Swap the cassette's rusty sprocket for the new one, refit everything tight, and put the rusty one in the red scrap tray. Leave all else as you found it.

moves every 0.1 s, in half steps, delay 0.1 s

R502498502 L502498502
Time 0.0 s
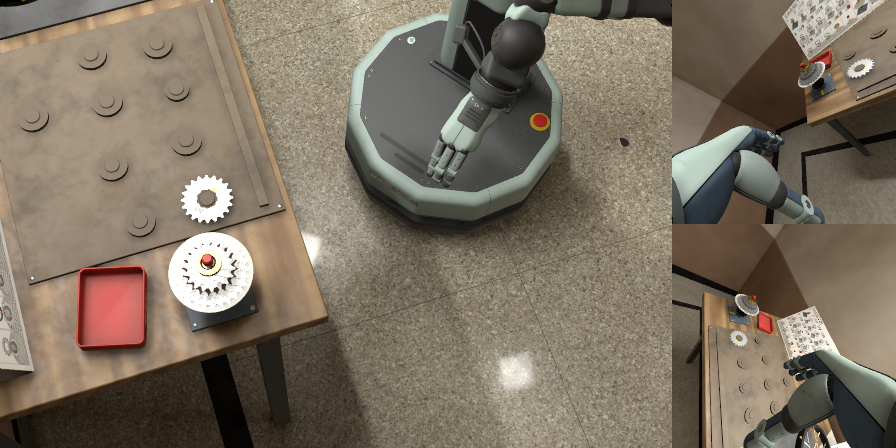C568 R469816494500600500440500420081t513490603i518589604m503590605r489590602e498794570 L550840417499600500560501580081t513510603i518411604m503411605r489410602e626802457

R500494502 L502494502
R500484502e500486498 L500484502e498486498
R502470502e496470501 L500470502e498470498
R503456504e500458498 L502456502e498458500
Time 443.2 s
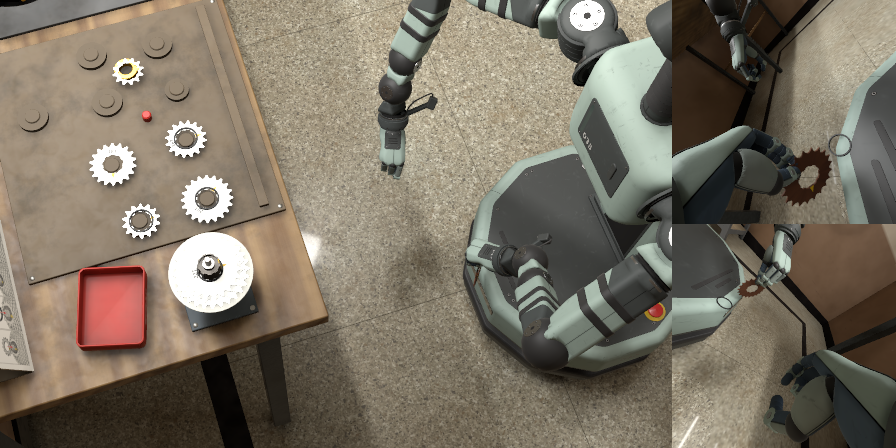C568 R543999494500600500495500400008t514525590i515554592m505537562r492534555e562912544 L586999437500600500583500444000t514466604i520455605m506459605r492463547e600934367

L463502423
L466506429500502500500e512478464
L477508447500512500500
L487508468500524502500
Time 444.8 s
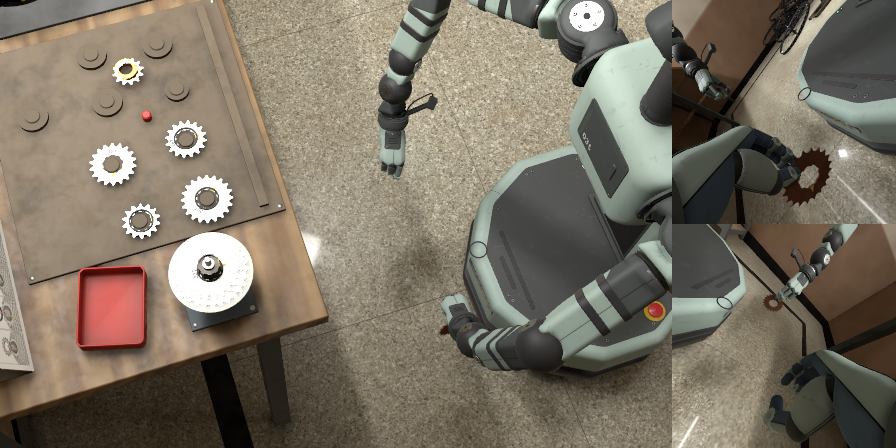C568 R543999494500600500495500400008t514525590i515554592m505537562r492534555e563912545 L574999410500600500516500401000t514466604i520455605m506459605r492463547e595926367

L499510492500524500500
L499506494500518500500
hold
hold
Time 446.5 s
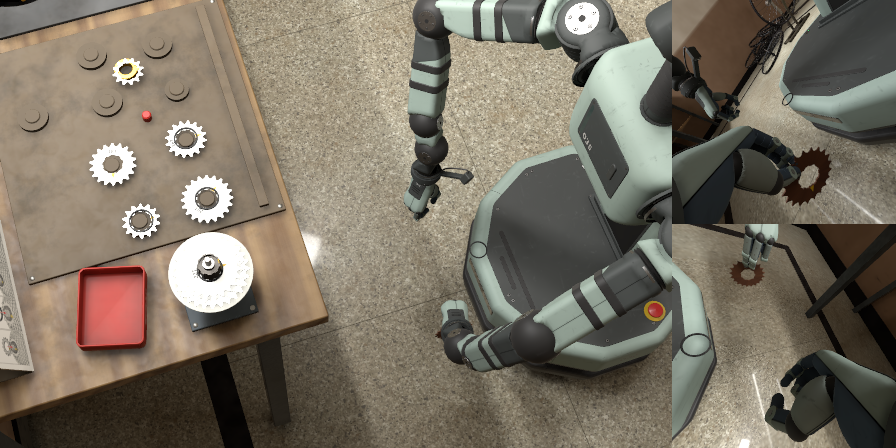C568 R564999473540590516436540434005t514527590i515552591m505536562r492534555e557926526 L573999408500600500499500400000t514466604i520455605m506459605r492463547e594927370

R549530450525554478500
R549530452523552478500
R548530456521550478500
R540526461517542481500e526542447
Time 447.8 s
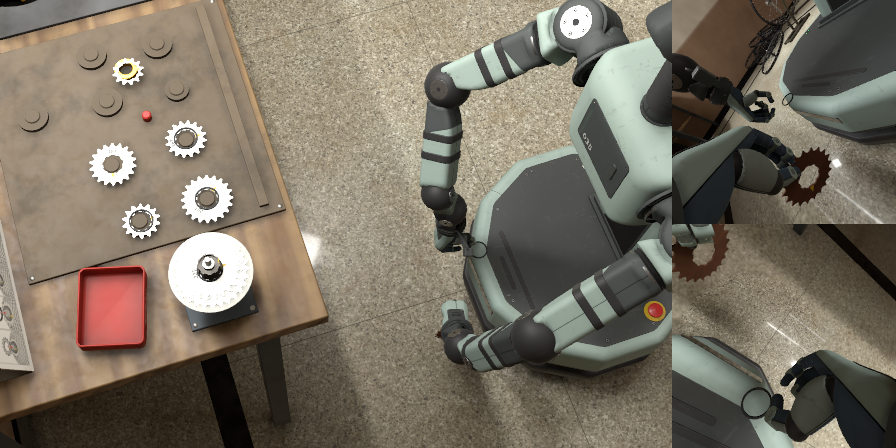C568 R582999455570571502429570498006t514526591i515553592m505536562r492534555e564943500 L573999408500600500499500400000t514466604i520455605m506459605r492463547e595927370

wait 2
R500498500
hold
R500500500
R504508501
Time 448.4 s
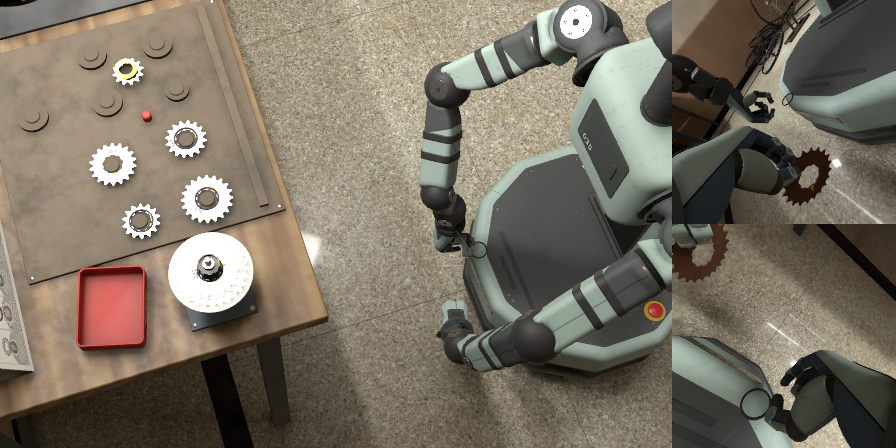C568 R582999455570571502429570498006t514526591i515553592m505536562r492534555e564943500 L573999408500600500499500400000t514466604i520455605m506459605r492463547e595927370

R511514502
R514516502
R512516502
R508512501
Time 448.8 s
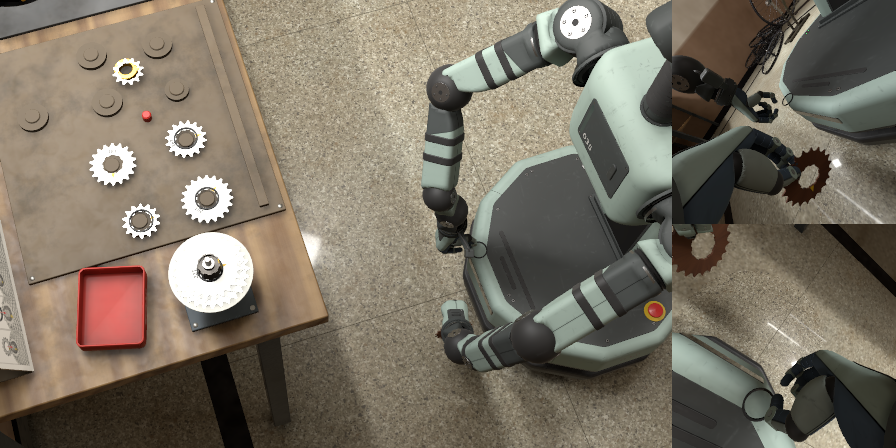C568 R584999456570571502429571498006t514526591i515553592m505536562r492534555e566945499 L573999408500600500499500400000t514466604i520455605m506459605r492463547e595927370

R508508501
R508506501
R508506501
R506506501
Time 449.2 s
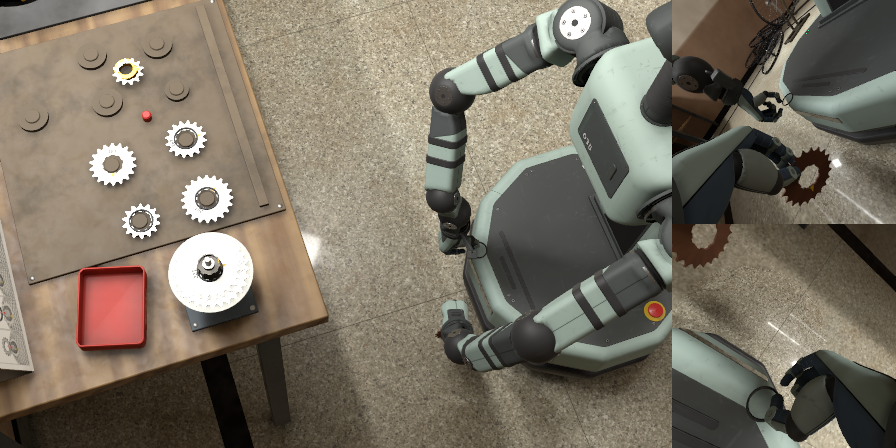C568 R585999456570571502429570498006t514526591i515553592m505536562r492534555e567946499 L573999408500600500499500400000t514466604i520455605m506459605r492463547e595927370

R506506501
hold
hold
hold
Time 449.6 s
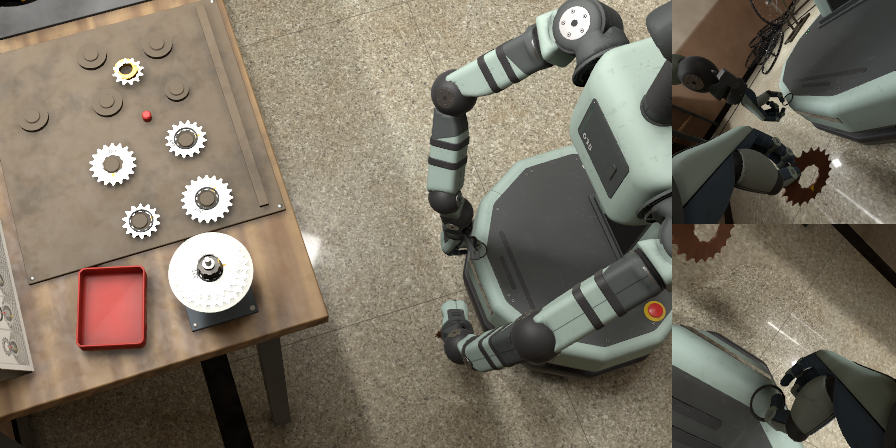C568 R587999456570571502429570498006t514526591i515553592m505536562r492534555e567947498 L573999408500600500499500400000t514466604i520455605m506459605r492463547e595927370

Rt500504500i500496500
Rt500505500i500495500
Ri500495500
Rt500503500i500495500
Rt500502500i501495500 Lt498482491
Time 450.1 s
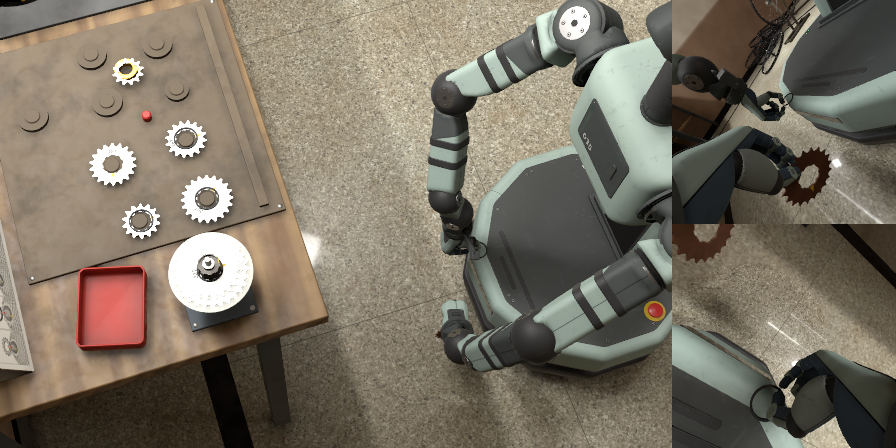C568 R587999456570571502429570498000t514531591i515548592m505536562r492534555e567947498 L573999408500600500499500400000t514466604i520455605m506459605r492463547e595927370

Rt500503500i501495499
Rt500503500
Rt500504500
Rt500501499i500498499
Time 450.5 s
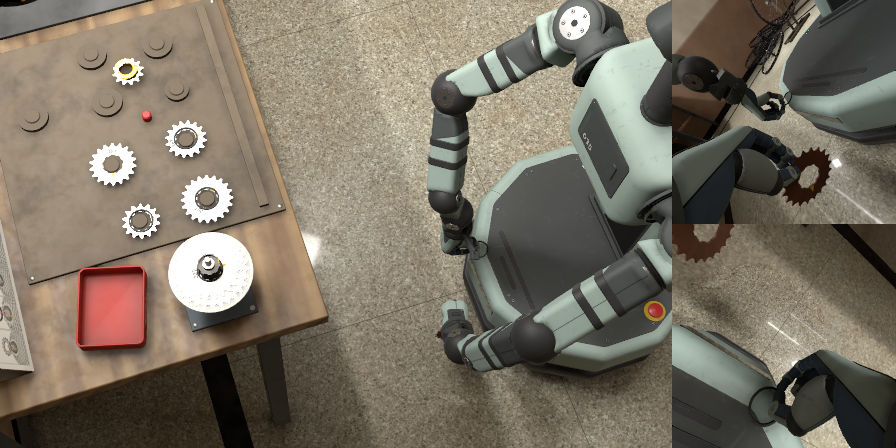C568 R587999456570571502429570498000t514533591i516544592m505536562r492534555e567947498 L573999408500600500499500400000t514466603i520455605m506459605r492463547e595927370

Rt501503497i501495497m500500498r500500498
Rm500500497
Rt501503498r500500497
Rm500500497
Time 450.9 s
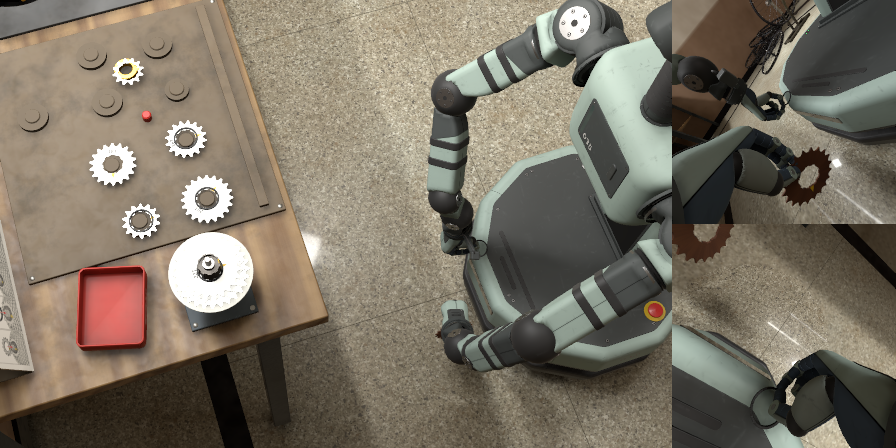C568 R587999456570571502429570498000t515533590i516543592m505536560r492534554e567947498 L573999408500600500499500400000t514466603i520455605m506459605r492463547e595927370

Rr500500498
Rm500500497r500500498
hold
Rm500500498r500500498
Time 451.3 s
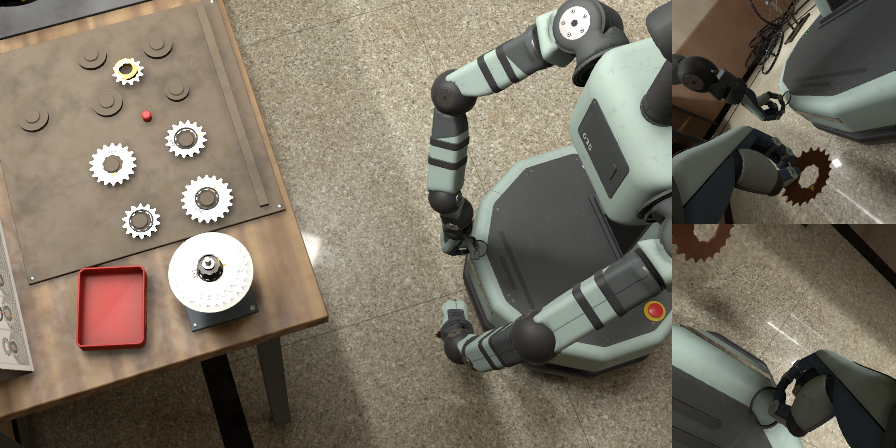C568 R587999456570571502429570498000t515533590i517543592m505537556r492534551e567947498 L573999408500600500499500400000t514466603i520455605m506459605r492463547e595927370

R498496500
R494490499
R486484500m500501499r500501499
R480478499
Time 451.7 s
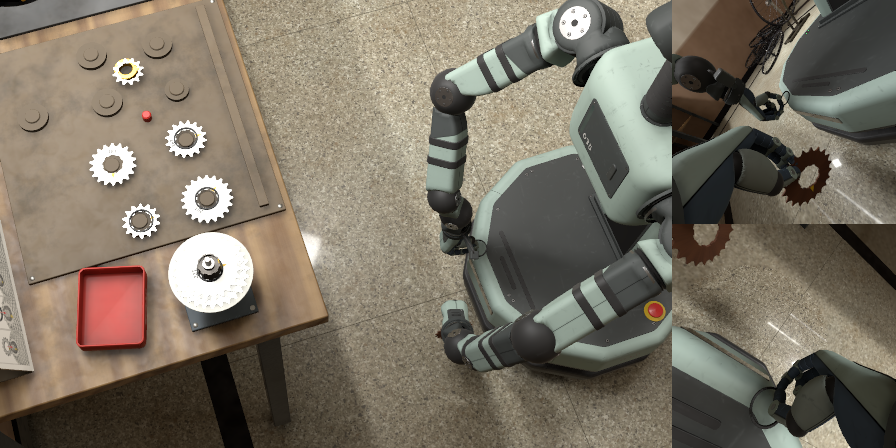C568 R585999456570571502429570498000t515533590i517543592m505537555r492534549e566946499 L573999408500600500499500400000t514466603i520455605m506459605r492463547e595927370

R473474498
R465470500
R462466500
R464466500
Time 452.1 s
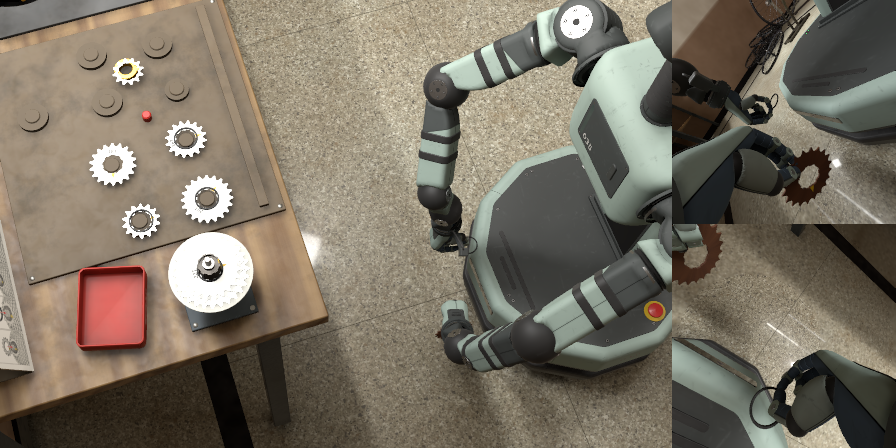C568 R579999456570571502429570498000t515533590i517543592m505537555r492535549e563942500 L573999408500600500499500400000t514466603i520455605m506459605r492463547e595927370

R474476500
R488488500
hold
hold
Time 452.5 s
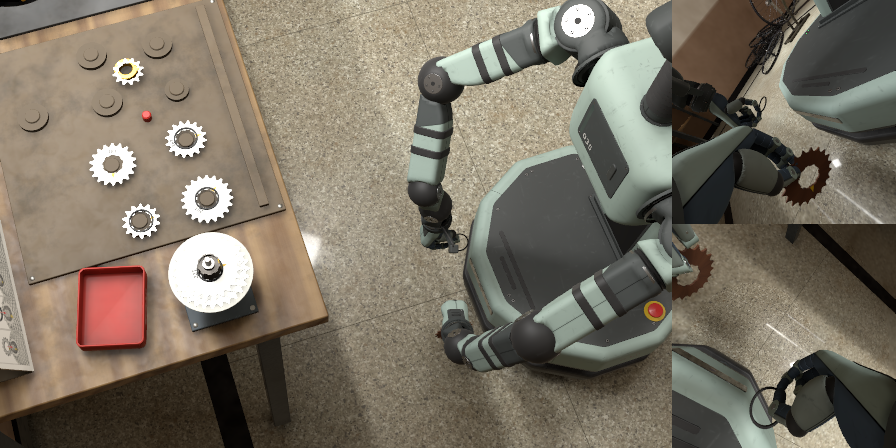C568 R574999455570571502429570498000t515533590i517543592m505537555r492535549e560938500 L573999408500600500499500400000t514466603i520455605m506459605r492463547e595927370

hold
R488476504498494502500 L498474488500490500500
R477450508497486507500e479470522 L498448476500480500500e502450451
R465428512497478509500e472456529 L497424466500470500500
R460416515496474511500 L496412460500464500500
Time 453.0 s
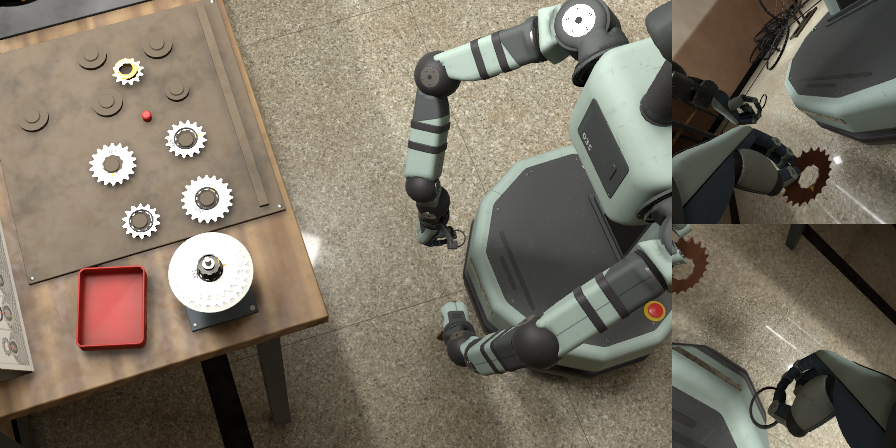C568 R571999456569573505428569493000t515533590i517543592m505537555r492535549e558935503 L573999405500600500507500400000t514466603i520455605m506459605r492463547e595922365

R458410515496472511500 L495404456500462500500
R458408515496472511500 L495404456500460500500
R456406515496470511500 L495404456500460500500
R456406515498470511500e485436531 L497404456500460498500
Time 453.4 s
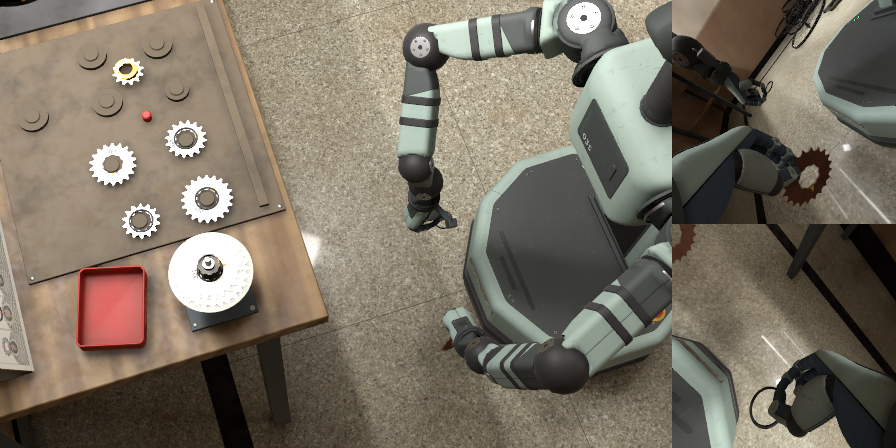C568 R560999460559579517425561473000t515533590i517543592m505537555r492535549e550917512 L572999395499600500539500408000t514466603i520455605m506459605r492463547e602898347

R456406515498472511500 L495404456500460498500
R458408517496472511500 L495404456500462500500e566428457
R456408517496472511500 L495404454500462500500e569430464
R456406515495472509500 L495402456500460500500e569430475
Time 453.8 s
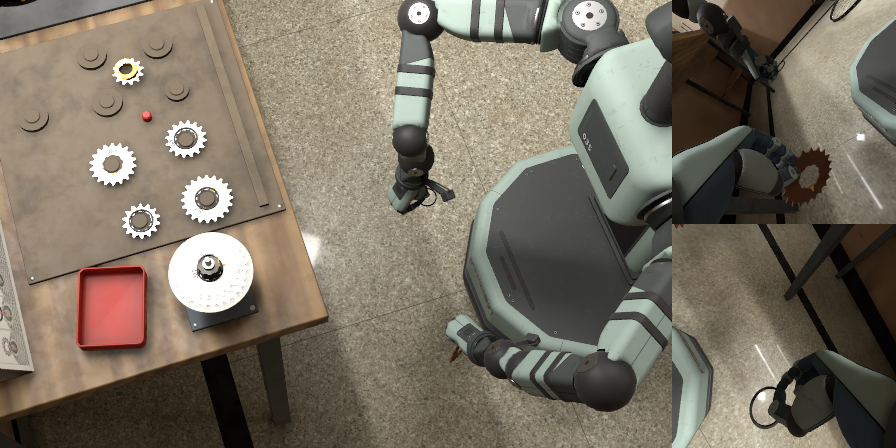C568 R550994464547584526428554456000t515533590i517543592m505537555r492535549e549903519 L571990385500600500565500424000t514466603i520455605m506459605r492463547e616881338

R454408514495472509500 L494402461500458498500
R452410514496476511500 L492404463500458498500
R447410513493480509500e510454525 L491410469499450494500
R443412511493484507500e510464527 L490418477498440488500
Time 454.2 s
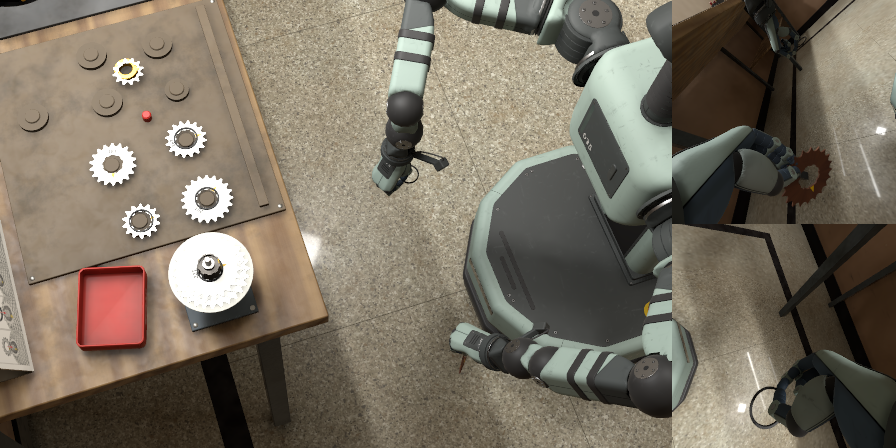C568 R539974467534589531435546440000t515533590i517543592m505537555r492535549e551891526 L569969376501600501586500449000t514466603i520455605m506459605r492463547e630867336

R443416511493486507500e511454516 L489424484498436486500
R443416509493486507500e512444510 L486422486498434486500
R445418509493488507500 L488422486500434488500
R449422508493488505500 L488420486500434488500
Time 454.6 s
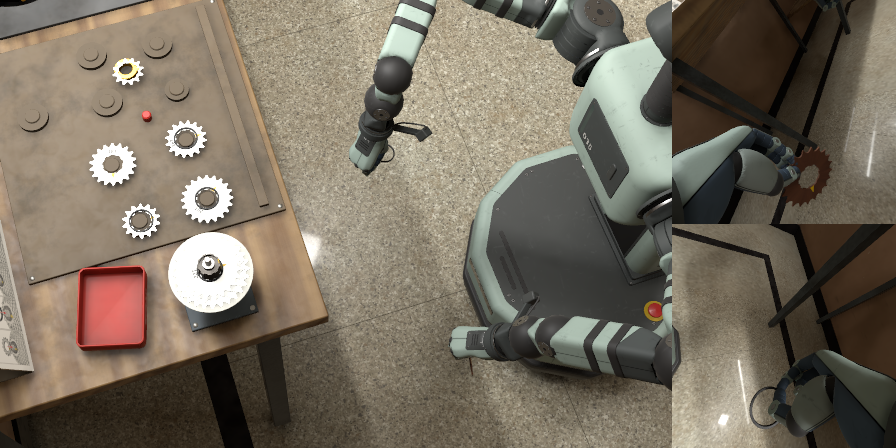C568 R526955469526592529439539431000t515533590i517543592m505537555r492535549e553881529 L567952372510599502599490495000t514466603i520455605m506459605r492463547e632851346

R459436509495490505500e510460498 L488422486500434486500
R471454507497492505500e508468497 L488422488500434486500
R484476503e503484495 L488426490504436487500
R496492501 L488432490508436489500
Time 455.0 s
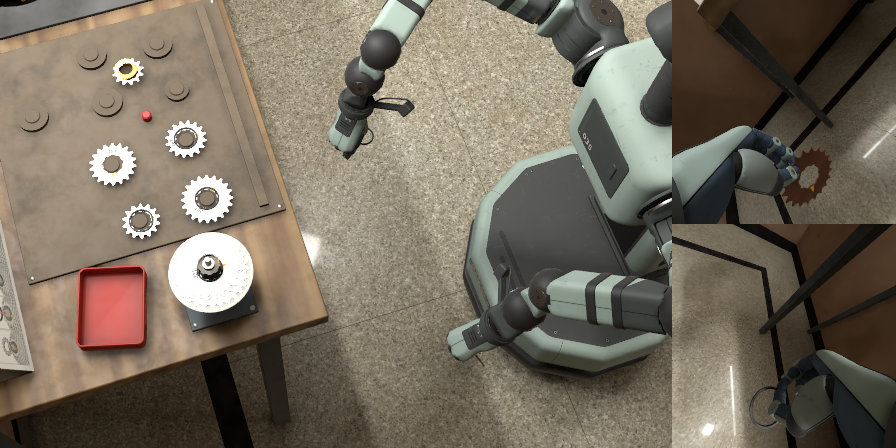C568 R518943470521594528443535425000t515533590i517543592m505537555r492535549e555874529 L564935369517598510588481543000t514466603i520455605m506459605r492463547e630838360

L490436489512436488500
L491438491516436489500
L491440493516436489500
L493440493516438489500t498483493i498508498
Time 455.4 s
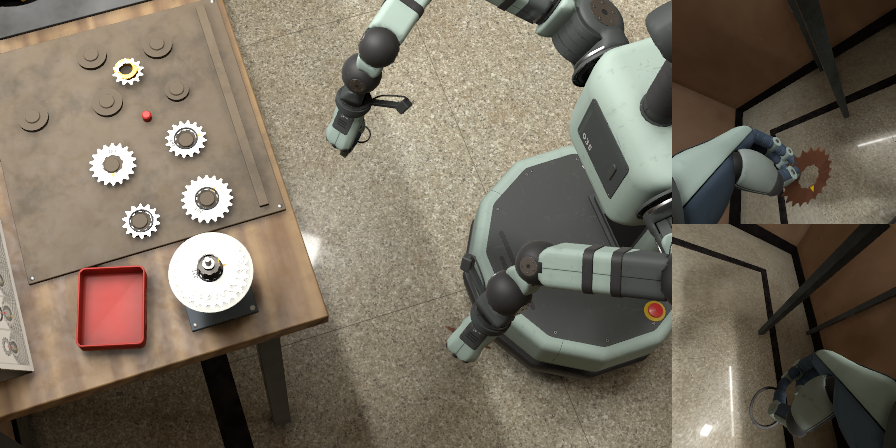C568 R517943470521594528443535425000t515533590i517543592m505537555r492535549e555874529 L562921368516595529556468576000t514466603i520455605m506459605r492463547e629834367

L493442495516440489500
R502498500 L493446495515442490500
L495456497513454492500
L497468496509468494500
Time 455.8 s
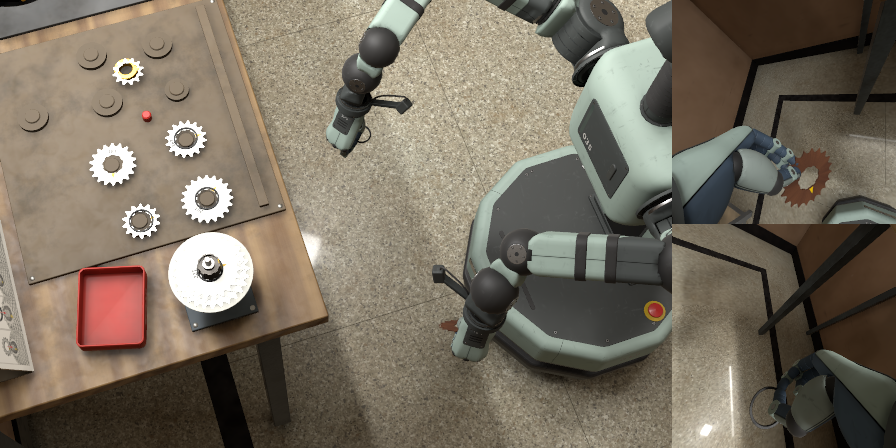C568 R517943470521594528443535425000t515533590i517543592m505537555r492535549e555874529 L560909367507590543519456588000t514466604i520455605m506459605r492463547e627833370

L500482498504484497500
L502494500502494500500
hold
hold
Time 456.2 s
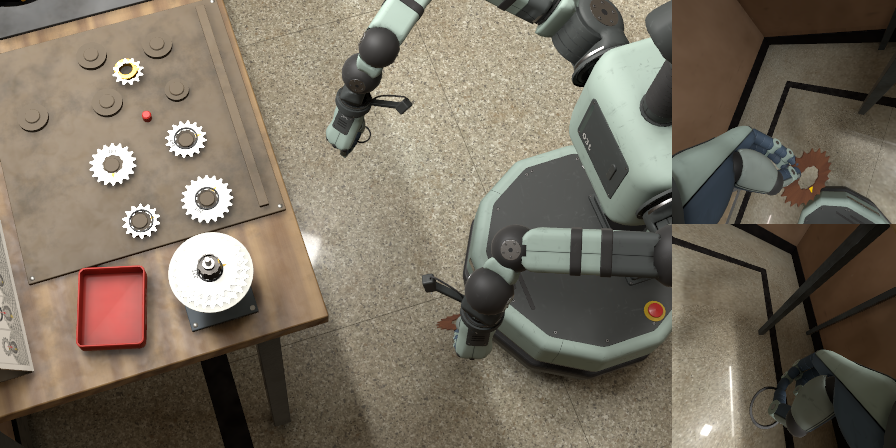C568 R517943470521594528443535425000t515533590i517543592m505537555r492535549e555874529 L559905367502588548504452588000t514466604i520455605m506459605r492463547e626833372

Rt500503500i500495497r500501499
hold
L502500500
R504498499
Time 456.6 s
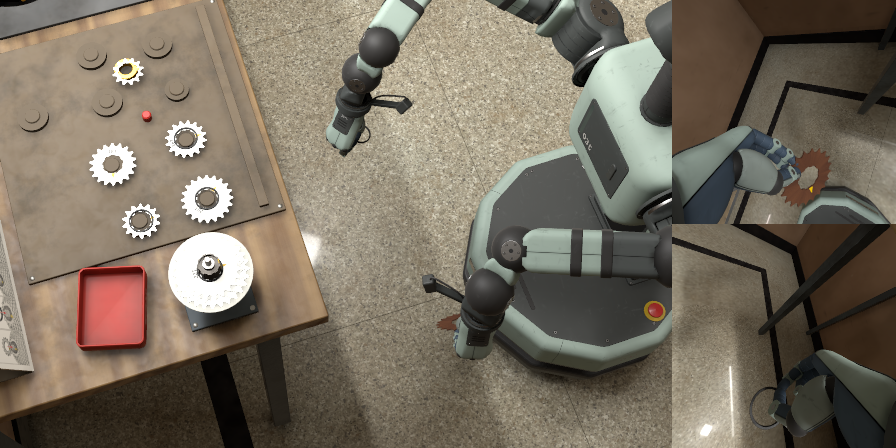C568 R517943470521594528443535425000t514533591i516543592m505537554r492536548e555874529 L559905367502588548504452587000t514466604i520455605m506459605r492463547e626833372

L504500499
hold
hold
hold
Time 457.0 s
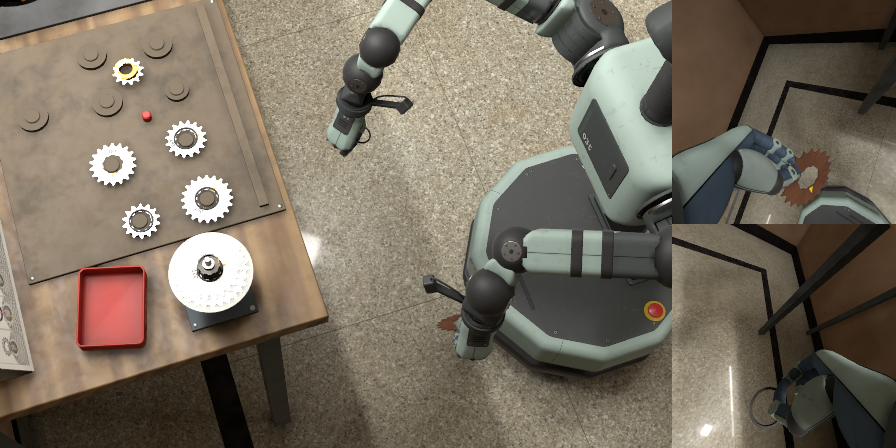C568 R518943470521594528443535425000t514533591i516543592m505537554r492536548e555874529 L560905367502588548504452587000t514466604i520455605m506459605r492463547e626833372

R500494500 L502494500
R502486500e498490500 L502486500e492490499
R502476500e498480500 L502476500e491478497
R502468500e498470500 L502468500500500500500e492470499
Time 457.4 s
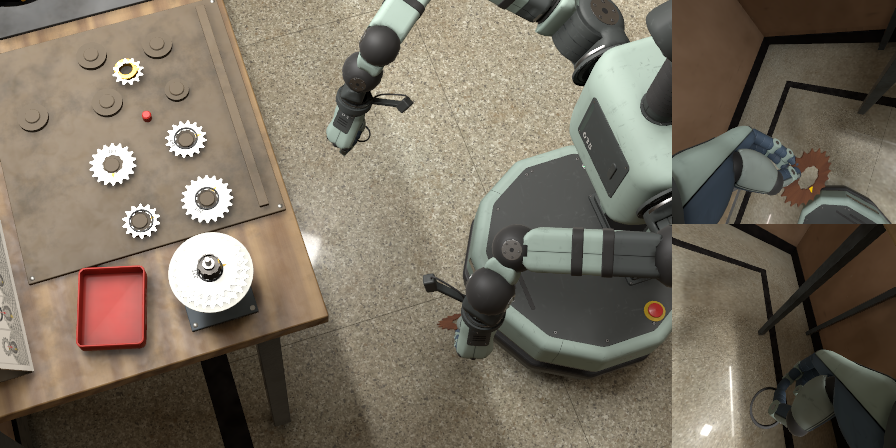C568 R517940470521594528443535425000t514533591i516543592m505537554r492536548e555871529 L559902367502588548504452588000t514466604i520455605m506459605r492463547e626831372

R502462500e500464498 L502462500e492466501
R502454500e500458498 L502454500e495460505
R502448500e502454498 L502448500e497458507
R502452500e500458498 L502452500e495460505
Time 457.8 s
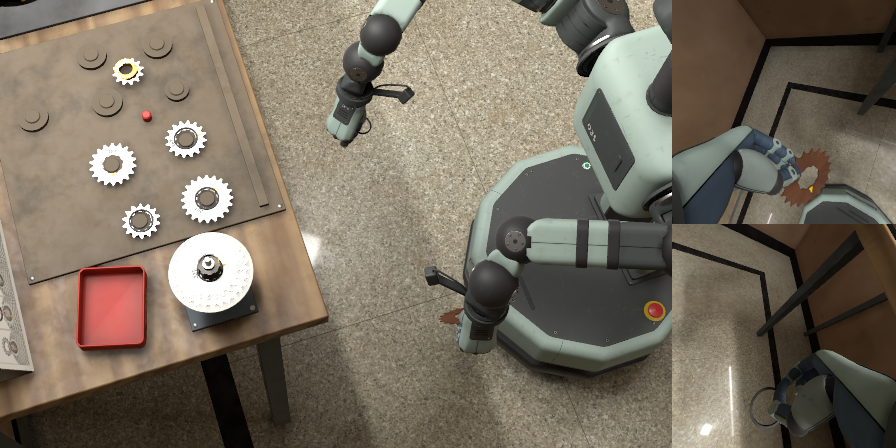C568 R517930470521594528443535425000t514533591i516543592m505537554r492536548e555862529 L559893367502588548504452588000t514466604i520455605m506459605r492463547e626822372

R502456500e500460498 L502456500e494462503
R502460502e500462498 L502460500e494462501
R502460500e500462498 L502460502e494462501
R502462500e498464498 L502462502t498482492i498508496m498509495e494462499
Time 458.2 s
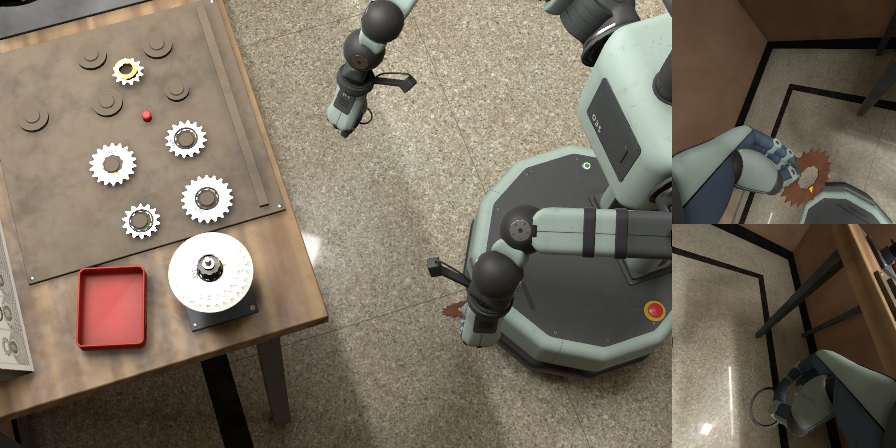C568 R518922470521594528443535425000t514533591i516543592m505537554r492536548e555855529 L559885367502588548504452588000t514466604i520455605m506459605r492463547e626815373

R502460500e498460498 L502460500e494460499
R502456502e500458498 L502458500m499508496e494460501
R502456500e500460498 L504458499m502504498e496462501
R502458500e500460498 L504456499e496462503
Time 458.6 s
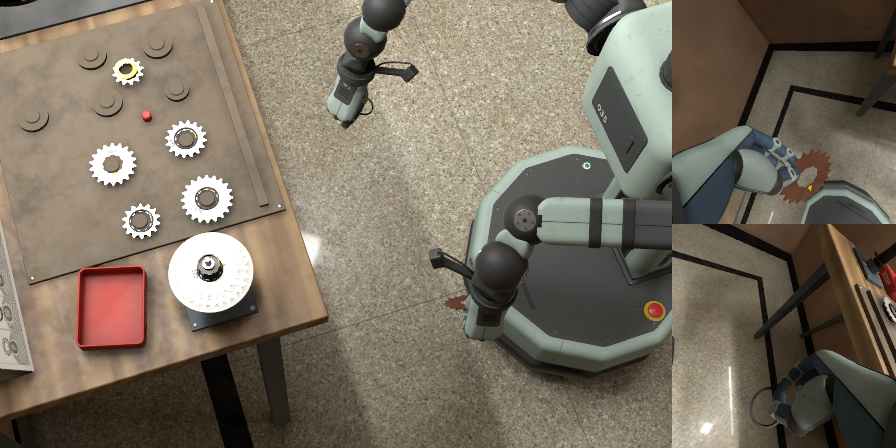C568 R518912470521594528443535425000t514533591i516543592m505537554r492536548e555844529 L559875367502588548504452588000t513466604i520456605m504457606r492463547e626804372

R502460500e500460498 L502458500i498507497m500509495e494462501
R502460500e498462498 L502462500e494462499
R502460500e498462498 L502460500e494462501
R502456500e500460498 L502456500e494460503
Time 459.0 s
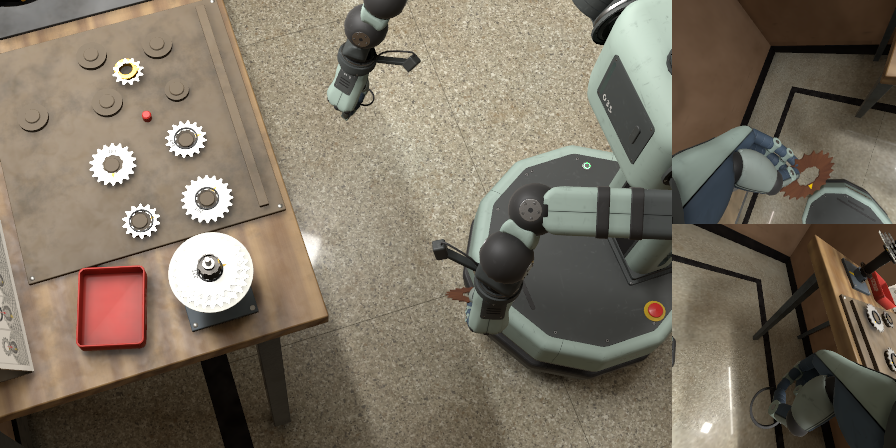C568 R517903470521594528443535425000t514533591i516543592m505537554r492536548e555836529 L559866367502588548504452588000t512465604i520456605m504457606r492463547e626795372

R502458500e500460498 L502458502e494462501
R502460502e500462498 L504460501e494462501
R502460500e500462498 L504462499e494462501
R502458500e500460498 L502458500e494462501
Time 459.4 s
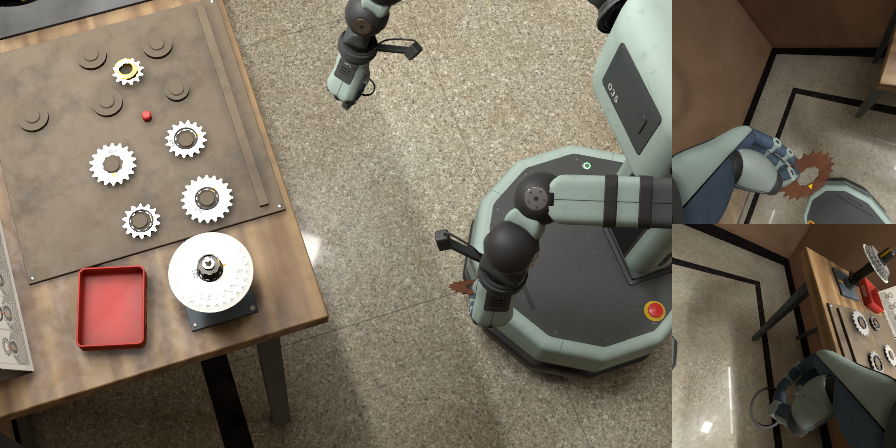C568 R517895470521594528443535425000t514533591i516543592m505537554r492536548e555829529 L559858367502588548504452588000t512465604i520456605m503457606r492463547e626788372

R502460500e498462498 L502460500e494462501
R502458500e498462498 L502460500e494462501
R502460500e500460498 L502460500e494462501
R502458500e500460498 L502458502e494462501
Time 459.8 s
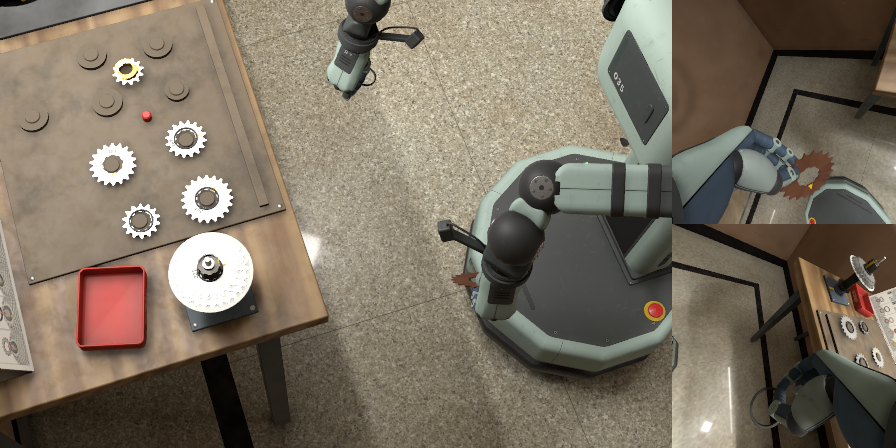C568 R517885470521594528443535425000t514533591i516543592m505537554r492536548e555818529 L559848367502588548504452588000t512465604i520456605m503457606r492463547e626777372

R502460500e498462498 L504460501e494462499
R502470502e498466498 L504470499e493464495
R504478499e498474498 L502480500e493474495
R502486500e498486498 L502488500e494488499
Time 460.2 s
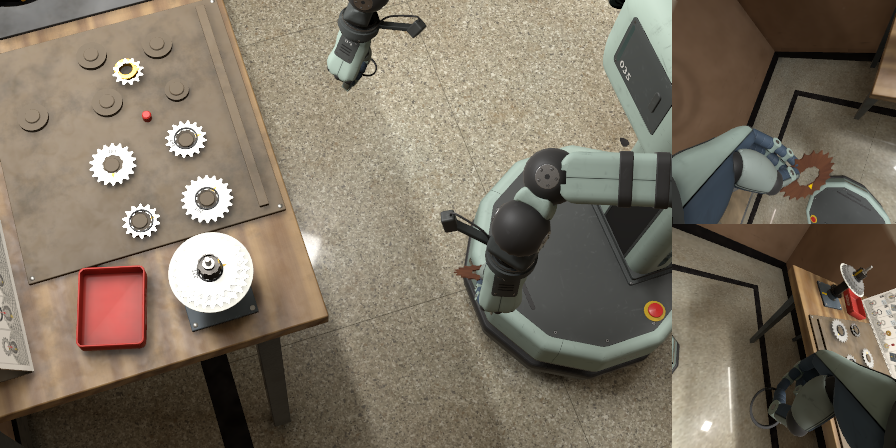C568 R518879470521594528443535425000t514533591i516543592m505537554r492536548e555810529 L559841367502588548504452588000t512465604i520456605m503457606r492463547e626769372

R502496500 Le494498501
hold
Lt500484493i497508497m501511494
hold
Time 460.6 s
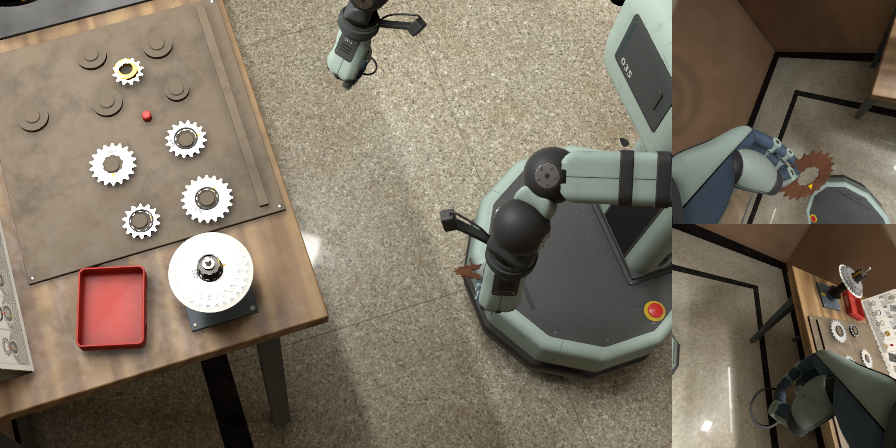C568 R517878470521594528443535425000t514533591i516543592m505537554r492536548e555810529 L559841367502588548504452588000t512465604i520456605m503457606r492463547e626769371

hold
Li498510495m503507495 B501500500
B505500500
L502498500 B512500500
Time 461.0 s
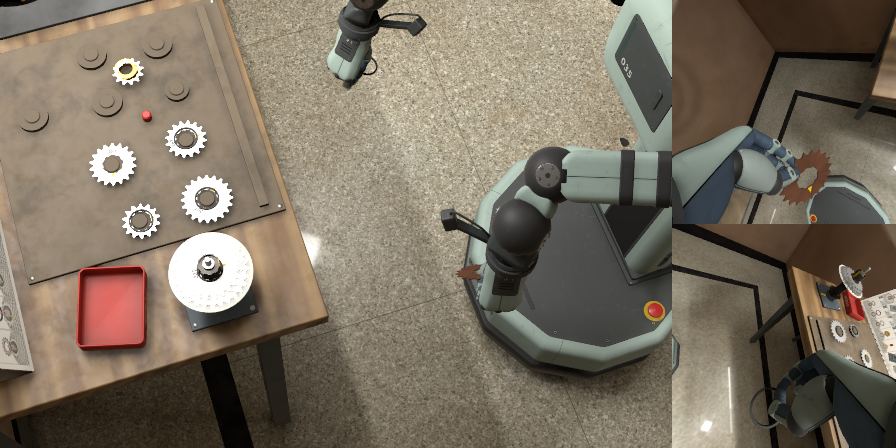C568 R517878470521594528443535425000t514533591i516543592m505537554r492536548e554810529 L559841367502588548504452588000t512466604i519456605m505457605r492463547e625769371

Li498509496m499510494 B519500500
B525500500
Li499508497m498512494 B530500500
B535500499
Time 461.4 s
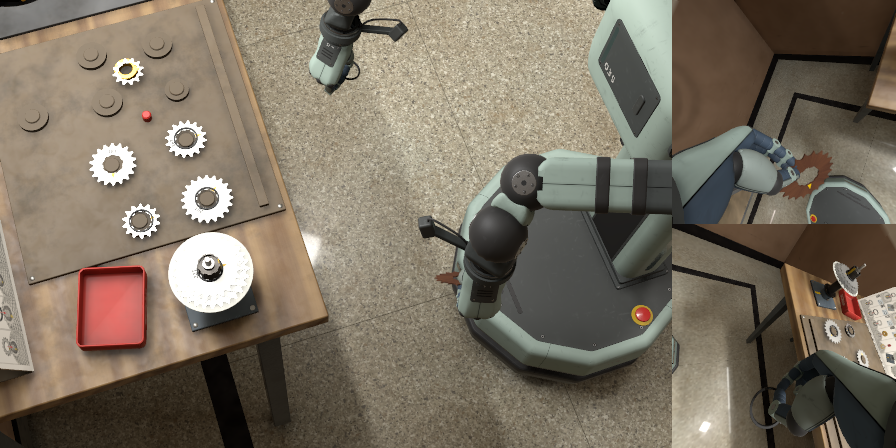C568 R508878467521594528443535425000t514533591i516543592m505537554r492536548e548810526 L550841364502588548504452588000t512466604i519456604m507457605r492463547e618769369

B540501499
Lt501483492m501509494 B544501500
B547500500
B550500499
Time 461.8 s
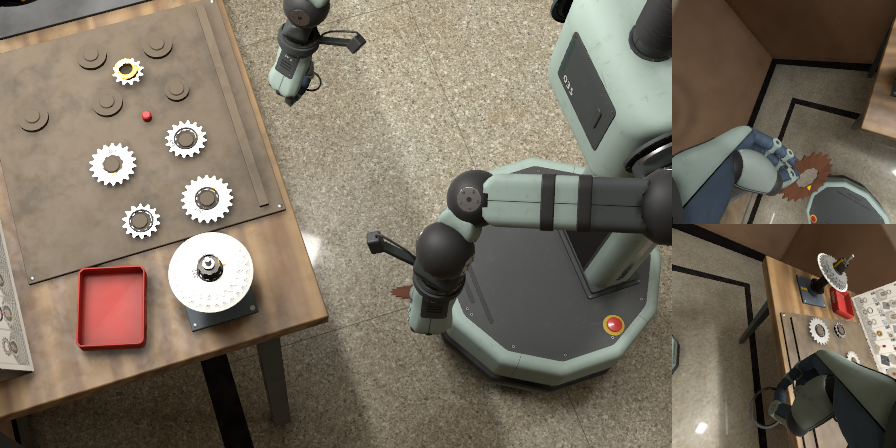C568 R489878461521594528443535426000t514533591i516543592m505537554r492536548e526810519 L531841357502588548505452588000t512466604i520457605m507457605r492463547e596769362

Lt501482492m497511493 B552500499
B555500499
B554500500
B553501500
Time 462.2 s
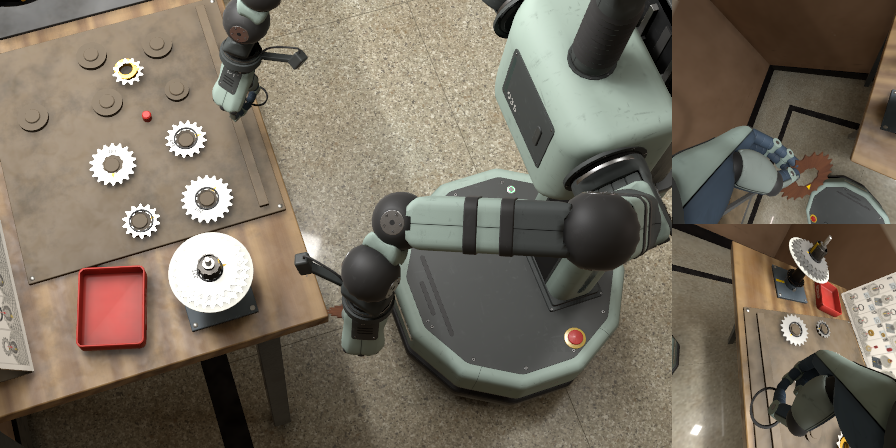C568 R466878454521594528443535426000t514533591i516543592m505537554r492536548e504810512 L507841350503588548505452588000t512466604i520457605m506457605r492463547e574769354

B553501499
B551500499
B548500500
R502498502 Lt502482492m498511494 B545500500
